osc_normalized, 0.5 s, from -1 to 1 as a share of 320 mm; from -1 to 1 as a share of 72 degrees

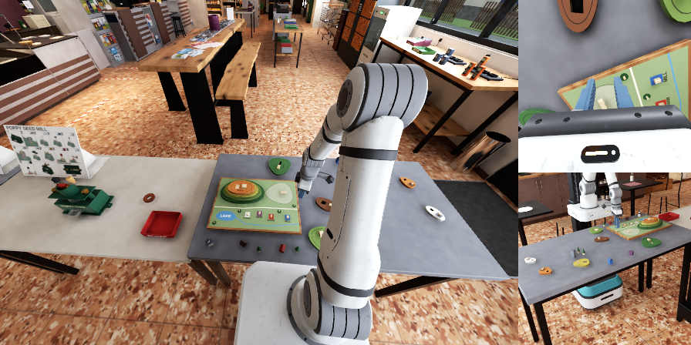R 488 -1 84, 1 0 -100, -96 28 -1, 29. Base. Camera 2 157 746, 67 6 -74, 9 -100 0

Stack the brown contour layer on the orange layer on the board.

[-0.033, -0.370, -0.075, 0.005, -0.002, -0.100, 0.46, 0.000, 0.000, 0.000]
